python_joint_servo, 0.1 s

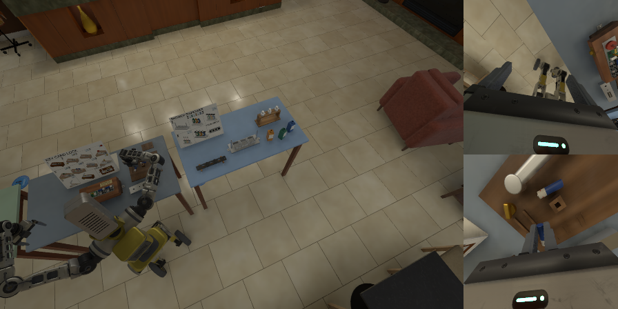R joints 105 62 -114 89 -83 80 -101, 469 -372 63, 0 0 -100, -81 -59 0, 13. L joints 150 50 -124 91 125 -105 46, 400 299 335, 0 0 -100, 20 -98 0, 110. Torso joints 394. Base. Camera -641 -261 1642, 30 -38 -87, -79 -61 -1
right.servo_j([1.833, 1.077, -1.983, 1.557, -1.443, 1.394, -1.761])
right.gripper.move(0.013)
left.servo_j([2.611, 0.876, -2.160, 1.585, 2.180, -1.835, 0.797])
left.gripper.move(0.110)
torso.move(0.394)
base.move(0.000, 0.000, 0.000)

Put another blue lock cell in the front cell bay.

right.servo_j([1.897, 1.012, -2.005, 1.621, -1.409, 1.411, -1.488])
right.gripper.move(0.000)
left.servo_j([2.610, 0.879, -2.161, 1.588, 2.178, -1.833, 0.798])
torso.move(0.395)
